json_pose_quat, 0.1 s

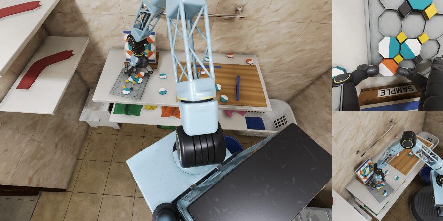R 714 -95 26, 3 5 -100, 73 68 6, 41, tips 0 -33 158, 30 119 162, 0 32 161, -30 120 161. Camera -5 168 853, 40 -26 -88, -55 -84 0
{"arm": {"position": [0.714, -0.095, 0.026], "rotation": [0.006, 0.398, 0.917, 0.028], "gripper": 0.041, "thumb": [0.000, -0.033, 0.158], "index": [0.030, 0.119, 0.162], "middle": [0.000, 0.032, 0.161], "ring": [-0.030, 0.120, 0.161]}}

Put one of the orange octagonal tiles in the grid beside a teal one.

{"arm": {"position": [0.714, -0.095, 0.024], "gripper": 0.026, "thumb": [0.000, -0.030, 0.157], "index": [0.030, 0.121, 0.161], "middle": [0.000, 0.028, 0.159]}}
